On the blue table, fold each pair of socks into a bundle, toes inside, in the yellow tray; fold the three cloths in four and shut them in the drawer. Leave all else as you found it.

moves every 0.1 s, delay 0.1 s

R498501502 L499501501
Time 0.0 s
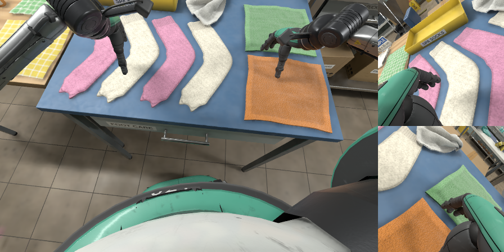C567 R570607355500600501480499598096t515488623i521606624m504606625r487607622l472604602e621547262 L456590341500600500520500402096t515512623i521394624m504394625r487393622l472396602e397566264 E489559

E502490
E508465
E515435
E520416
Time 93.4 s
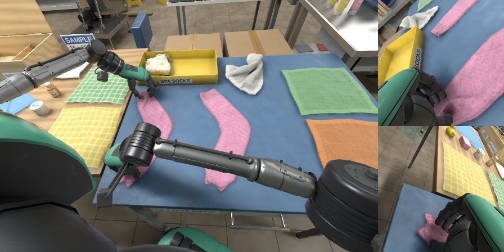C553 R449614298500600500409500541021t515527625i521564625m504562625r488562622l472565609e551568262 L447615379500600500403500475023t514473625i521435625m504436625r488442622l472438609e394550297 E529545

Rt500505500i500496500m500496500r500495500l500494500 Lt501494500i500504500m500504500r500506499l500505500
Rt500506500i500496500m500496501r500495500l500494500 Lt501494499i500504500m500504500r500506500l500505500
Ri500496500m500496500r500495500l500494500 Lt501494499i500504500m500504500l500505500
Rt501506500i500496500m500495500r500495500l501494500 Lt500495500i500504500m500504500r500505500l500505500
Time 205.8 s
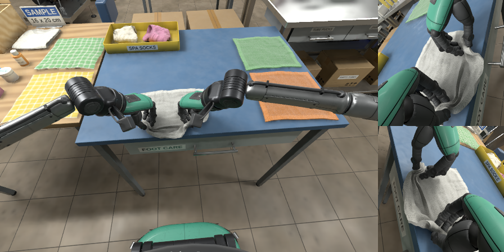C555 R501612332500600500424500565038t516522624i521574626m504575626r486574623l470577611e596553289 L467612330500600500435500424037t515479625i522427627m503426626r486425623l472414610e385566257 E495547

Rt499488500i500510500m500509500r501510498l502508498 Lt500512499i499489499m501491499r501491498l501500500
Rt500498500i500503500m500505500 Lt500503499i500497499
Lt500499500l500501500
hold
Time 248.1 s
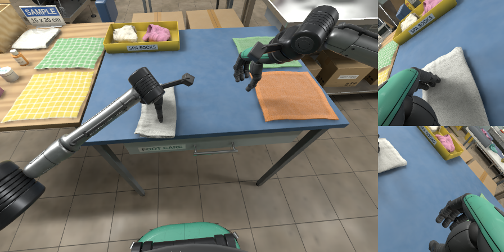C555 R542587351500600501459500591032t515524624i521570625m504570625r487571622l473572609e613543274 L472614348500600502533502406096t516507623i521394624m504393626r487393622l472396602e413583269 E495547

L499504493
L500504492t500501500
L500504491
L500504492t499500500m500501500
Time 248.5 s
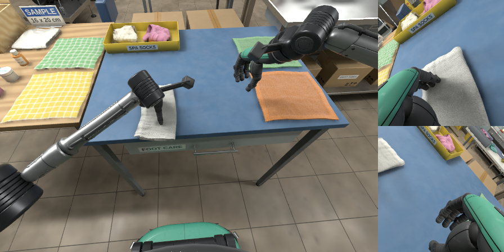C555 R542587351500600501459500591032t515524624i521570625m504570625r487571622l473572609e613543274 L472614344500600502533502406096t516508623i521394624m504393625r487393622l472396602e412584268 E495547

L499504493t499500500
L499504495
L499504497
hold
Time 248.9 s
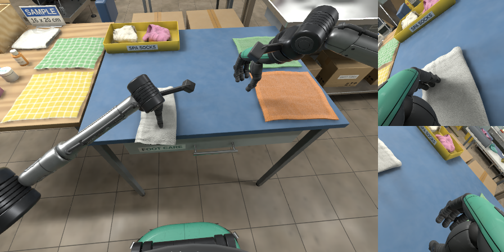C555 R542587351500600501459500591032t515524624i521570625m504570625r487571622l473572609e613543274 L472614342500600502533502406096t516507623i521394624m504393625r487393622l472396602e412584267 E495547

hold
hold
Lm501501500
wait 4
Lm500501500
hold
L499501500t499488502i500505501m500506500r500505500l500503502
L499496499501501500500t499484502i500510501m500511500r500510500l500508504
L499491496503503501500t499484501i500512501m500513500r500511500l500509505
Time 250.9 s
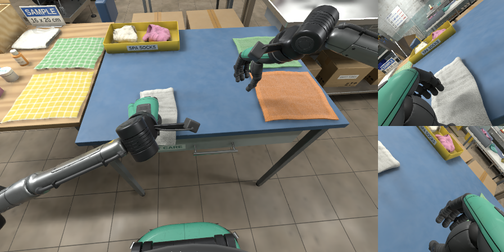C555 R542587352500600501459499591032t515524624i521570625m504570625r487571622l473572609e613543274 L475606324494593536514537408052t515485624i521419625m505418625r487416622l472414609e399583254 E495547

L501512480514505501500t500505500i500498500m499498500
L501514482515504502500
L500515484515504501500
L500516487515504501500
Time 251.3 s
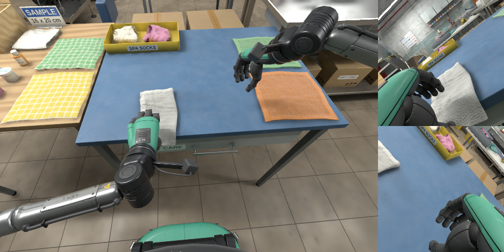C555 R542588351500600500459500591032t515524624i521570625m504570625r487571622l473572609e613543274 L476610316495583556507556418058t515489624i521417625m504416625r487416622l472414609e394584246 E495547

L499516492515504501500
L499516496515504500500e504505496
L498516499515504500500
L498516502516503500500
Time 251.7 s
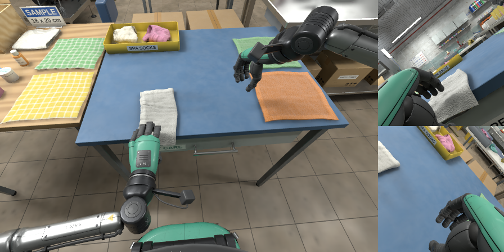C555 R542588351500600501459500591032t515524624i521570625m504570625r487571622l473572609e613543274 L476616314498568573502573432058t515490624i521417625m504416625r487416622l472414609e393584243 E495547

L497515503516502500500
L498512507513502500500
L498507515509501500500
L498503518505501500500
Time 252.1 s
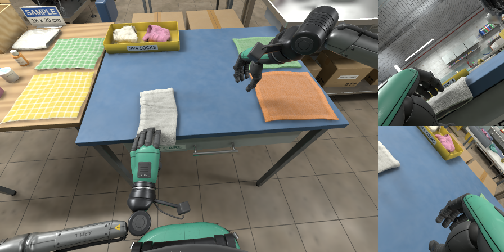C555 R542587351500600501459500591032t515524624i521570625m504570625r487571622l473572609e613543274 L475619318500552585500585448058t515490624i521417625m504416625r487416622l472414609e396586243 E495547

L498500516503500500500
L498500510
L499501505
hold
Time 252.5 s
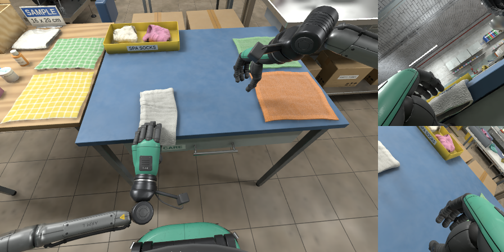C555 R542588351500600501459500591032t515524624i521570625m504570625r487571622l473572609e613543274 L475619322500550587500587450058t515490624i521417625m504416625r487416622l472414609e397586245 E495547

hold
L498501499t500497500i500502500m500502500r500502500l500503500
L498500499t500495500i500505500m500505500r500505500l500506500
L498500498t500495500i500505500r500505500l500506500
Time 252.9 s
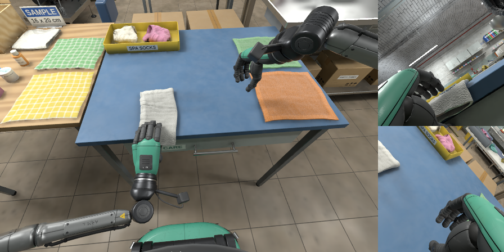C555 R542588351500600501459500591032t515524624i521570625m504570625r487571622l473572609e613543274 L475619322500550587500587450056t515489624i521418625m504417625r487417622l472416609e396586244 E495547

L498500498t500496500i500505500m500505500r500505500l500506500
L498500498t500496500i500505500m500505500r500505500l500506500
L498500499t500496500i500505500m500505500r500505500l500506500
L498500499t500496500i500505500m500505500r500505500l500506500
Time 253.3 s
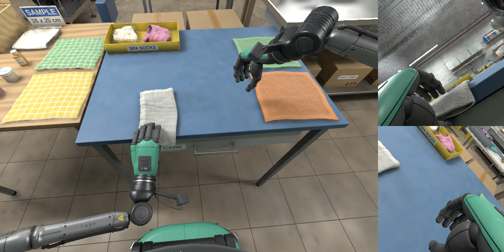C555 R542588351500600501459500591032t515524624i521570625m504570625r487571622l473572609e613543274 L475618321500550587500587450042t515482624i521426625m504425625r487425622l472426609e396586244 E495547

L498500498t500496500i500505500m500505500r500505500l500506500
L498500498t500496500i500505500m500504500r500505500l500505500
L498500498t500495500i500505500m500504500r500505500l500505500
L498500498t500495500i500505500m500504500r500506500l500505500
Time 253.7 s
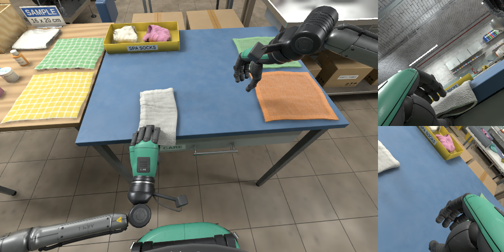C555 R542588351500600501459500591032t515524624i521570625m504570625r487571622l473572609e613543274 L474617320500550587500587450033t515478625i521431625m504430625r487430622l472432609e395585243 E495547

L498500498t500495500i500505500m500504500r500506500l500505500
L499500499t500495500i500505500m500505500r500506500l500505500
L499500499t500495500i500505500m500504500r500506500l500505500
Lt500495500i500505500m500505500r500506500l501505500
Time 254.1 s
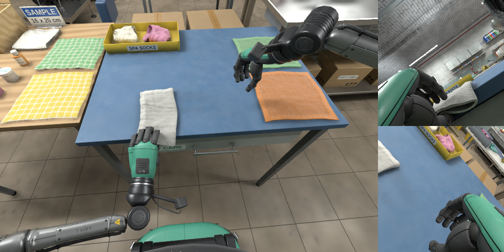C555 R542588351500600501459500591032t515524624i521570625m504570625r487571622l473572609e613543274 L474617319500550587500587450021t515472625i521438625m504436625r487438622l472438609e395585243 E495547

L498501499t500495500i500505500m500505500r500506500l501505500
L499501499t499495500i500505500m500505500r500506500l500505500
L499501499t499495500i500506500m500505500r500506500l500504500
Lt500494500i500506500m500505500r500506499l500505500
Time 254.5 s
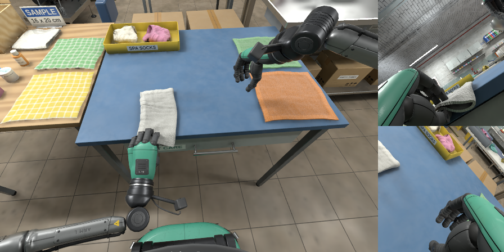C555 R542588351500600501459500591032t515524624i521570625m504570625r487571622l473572609e613543274 L474616318500550587500587450009t515466625i521443626m504441625r487445622l472445609e394585242 E495547

L499501500t500494500i500507499m500505500r500506499l500505500
L499502500t500493499i500508498m500505500r500506499l500504500
Lt500491499i500507498m500506499
Lt500495499i500504499m500507499
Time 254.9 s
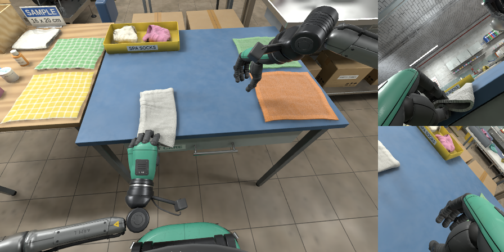C555 R542588351500600501459500591032t515524624i521570625m504570625r487571622l473572609e613543274 L474616318500550587500587450003t515464626i522446627m503446626r487451622l472450609e394585242 E495547

Lm501507499
Lt501480493i498512496m501506497
Lt503465485i497520492m501510494
Lt506455476i497526488m501513492
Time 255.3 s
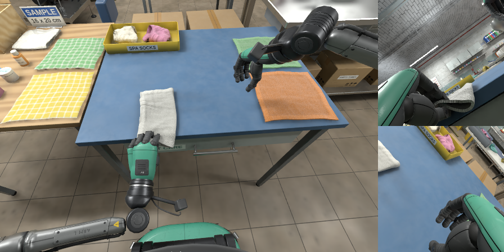C555 R542588352500600501459500591032t515524624i521570625m504570625r487571622l473572609e613543274 L474616318500550587500587450001t515463626i522447626m503447627r487452622l472451609e394585242 E495547

hold
Lt505456476m503513493
hold
L498503501i497526487
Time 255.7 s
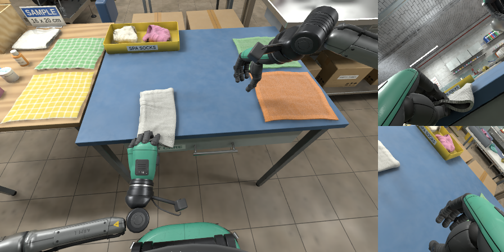C555 R542588352500600501459500591032t515524624i521570625m504570625r487571622l473572609e613543274 L474616318500550587500587450000t515461626i522446627m504448626r487452622l472451609e394585242 E495547

L499499502498500499500e502501505
L499495504496500499500
L498489506493500500500m501514493
L498484508491500500500
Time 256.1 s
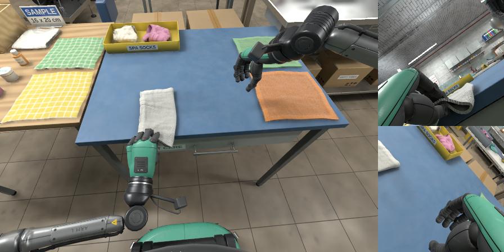C555 R542587351500600500459500591032t515524624i521570625m504570625r487571622l473572609e613543274 L474613318500555584500584445000t515461625i522446627m504447626r487453621l472451609e392583243 E495547

L498481511490500499500
L498480513488500498500
L498482514487500499500i497527487
L498484514487500499500
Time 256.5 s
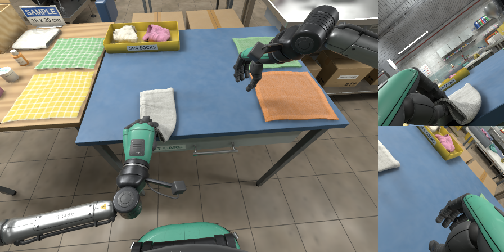C555 R542587351500600501459500591032t515524624i521570625m504570625r487571622l473572609e613543274 L473605323501568573501573432000t515461625i522446627m504448626r487453621l472451609e390579246 E495547

L498486515487500499500
L497487515486500499500e504495519
L497489516486500499500
L497490516486501499500
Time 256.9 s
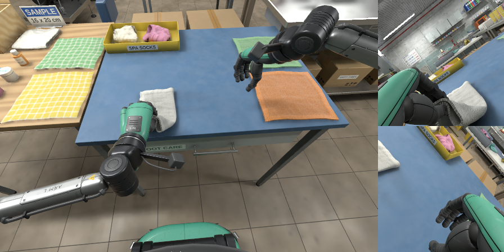C555 R542587351500600501459500591032t515524624i521570625m504570625r487571622l473572609e613543274 L473599329502581559503559419000t515461626i522446627m504448626r487453621l472451609e389575251 E495547

L498492516486500499500
L498492516487500499500
L497493517487500499500
L497493517486500499500
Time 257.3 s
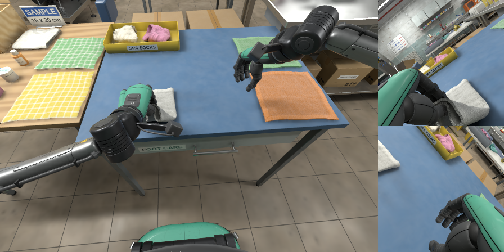C555 R542587351500600501459500591032t515524624i521570625m504570625r487571622l473572609e613543274 L472595335504591542503542409000t515461626i522446627m504448626r487453621l472451609e390572258 E495547

L498494517486500499500
L497495517486500499500
L497497517487500499500e514493523
L497498518487500499500
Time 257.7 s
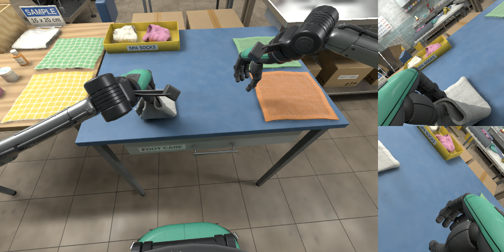C555 R542587351500600501459500591032t515524624i521570625m504570625r487571622l473572609e613543274 L472592341505597523503523403000t515461626i522446627m504448626r487453621l472451609e394570265 E495547

L497500518487500499500
L498503518486500498500
L498505518486500499500
L497506518487500499500
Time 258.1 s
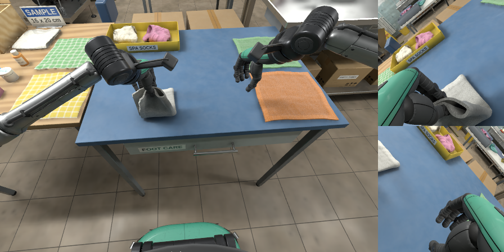C555 R542588351500600501459500591032t515524624i521570625m504570625r487571622l473572609e613543274 L472593347507600502503502400000t515461626i522446627m504448626r487453621l472451609e399568273 E495547

L497507519487500499500
L497509519487500499500
L497510518487500499500
L497510519487499499500
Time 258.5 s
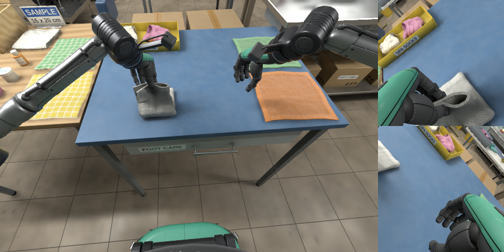C555 R542588351500600501459500591032t515524624i521570625m504570625r487571622l473572609e613543274 L471596355509598480503480402000t515461626i522446627m504448626r487453621l472451609e406566280 E495547

L497513519487499499500
L498515519487500499500
L498518519487500499500
L497520518488500499500
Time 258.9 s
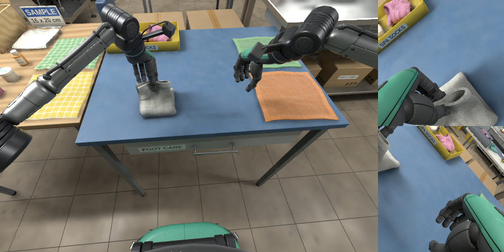C555 R542587351500600501459500591032t515524624i521570625m504570625r487571622l473572609e613543274 L471601361511593464503463407000t515461626i522446627m504448626r487453621l472451609e417563287 E495547

L497520516490500500500
L497517513492500500500
L498513510494499500500
L498509507496499500500
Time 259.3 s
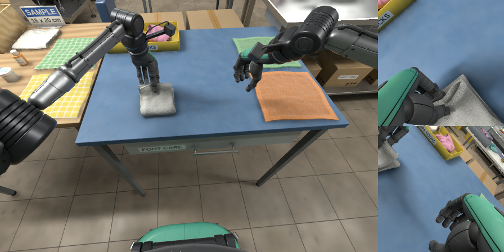C555 R542588351500600501459500591032t515524624i521570625m504570625r487571622l473572609e613543274 L470608365512587451503451413000t515461625i522447627m504448626r487453621l472451609e426559291 E495547

L498506504
hold
L499502502
hold
Lt505458477i497526488r500499500
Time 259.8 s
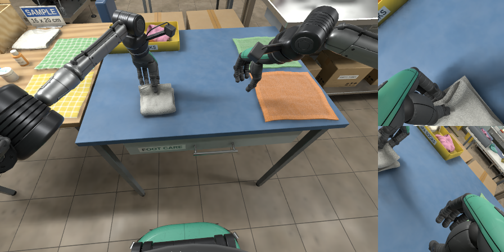C555 R542588351500600501459500591032t515524624i521570625m504570625r487571622l473572609e613543274 L470608366512586451503450413000t515461626i522447627m504448626r487453621l472451609e428558292 E495547

L499502503502500500500t503470486i498516493m500505496r500493501l499494501
L499501505504500500500t501496496i499497498m500490499r499486501l498487501
L498500507506500500500t500515499i499484500m500483500r499477502l499480501
L498500508508500500500t500520499i499482499m500486499r501485500l501481499
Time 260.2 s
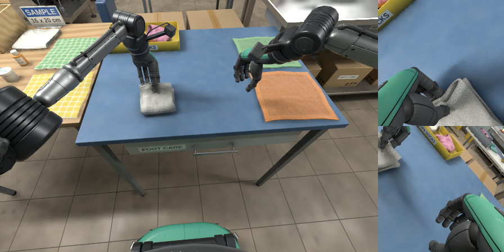C555 R542588351500600501459500591032t515524624i521570625m504570625r487571622l473572609e613543274 L470608368511590457503456410016t515467624i521437626m504436625r486434623l470434610e427559291 E495547

L499499508510500501500t500521500i500483499m500487500r501491499
L499499508511500501500t500508500i500493499m500493500r501495499
L499497508511500500500i500499499m500497500l501498500
L499495508511500500500t500498500i500502500e489502496
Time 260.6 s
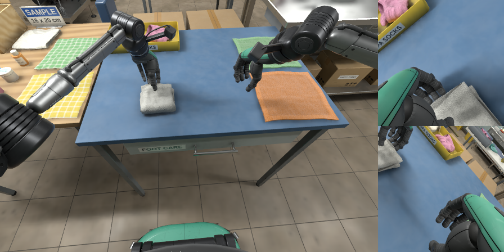C555 R542588351500600501459500591032t515524624i521570625m504570625r487571622l473572609e613543274 L470607371510595470503470405039t515480624i521426625m504427625r488428622l472425609e422562289 E495547

L498491506511500501500
L498488504511500501500t500499500
L499486502509500500500
L500485500508500500500
